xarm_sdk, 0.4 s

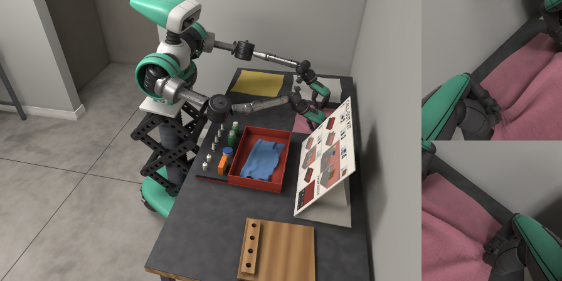R 729 -51 17, 10 9 -99, 99 7 11, 0, tips 15 33 124, 18 46 124, 3 45 124, -13 47 122, -27 49 109. L 739 131 17, 6 -11 -99, -96 27 -8, 0, tips 16 -32 124, 21 -46 124, 5 -45 125, -13 -47 122, -28 -49 110. Base. Camera 645 -1361 975, -24 74 -63, 96 27 -5
right.set_servo_cartesian([728.8, -50.7, 16.9, 173.9, -4.9, 94.3])
right.set_gripper_position(0)
right.move_thumb(14.5, 33.3, 124.2)
right.move_index(18.5, 46.5, 124.1)
right.move_middle(3.2, 45.3, 124.4)
right.move_ring(-13.0, 47.4, 121.7)
right.move_little(-27.4, 49.2, 108.8)
left.set_servo_cartesian([739.0, 131.1, 17.3, -175.2, -5.0, -106.1])
left.set_gripper_position(0)
left.move_thumb(15.6, -32.1, 124.1)
left.move_index(20.6, -45.8, 124.1)
left.move_middle(4.9, -44.8, 124.6)
left.move_ring(-12.7, -47.3, 122.0)
left.move_little(-27.5, -49.3, 109.6)
base.move(0.0, 0.0, 0.0)

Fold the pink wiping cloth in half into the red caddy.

right.set_servo_cartesian([729.3, -50.6, 17.3, 173.9, -4.9, 94.4])
right.move_thumb(17.9, 60.6, 113.3)
right.move_index(19.6, 34.0, 118.9)
right.move_middle(4.4, 39.4, 121.3)
right.move_little(-27.3, 49.0, 108.7)
left.set_servo_cartesian([740.6, 131.4, 16.7, -175.2, -5.0, -106.1])
left.set_gripper_position(3)
left.move_thumb(17.8, -57.0, 114.6)
left.move_index(19.1, -33.7, 118.4)
left.move_middle(5.0, -39.9, 121.7)
left.move_ring(-12.7, -47.9, 122.0)
left.move_little(-28.0, -49.8, 109.6)
